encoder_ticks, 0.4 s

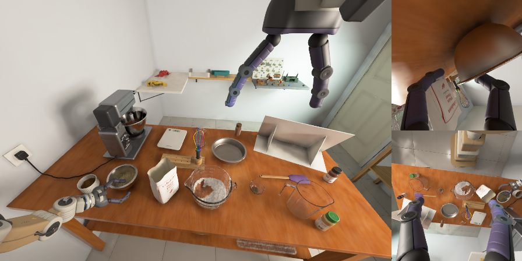R joints 166 -9 -142 74 -66 88 63, 334 -124 614, 0 0 -100, 0 100 0, 126, tips 0 -74 146, 0 74 147. L joints 41 42 -111 39 35 27 -35, 489 370 48, 68 -52 -51, 73 51 45, 50, tips 0 33 146, 0 -33 147. Torso joints 743. Base. Head 1 38. Camera 101 5 725, 79 2 -62, 3 -100 0
3933,1948,435,2893,1292,3046,2760,126,0,-74,146,0,74,147,2513,2526,784,2496,2450,2359,1649,50,0,33,146,0,-33,147,743,0,0,2048,2064,2479

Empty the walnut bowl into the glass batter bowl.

3933,1948,434,2892,1292,3046,2760,126,0,-74,146,0,74,147,2515,2527,782,2499,2448,2355,1648,37,0,26,146,0,-26,147,743,0,0,2048,2064,2479
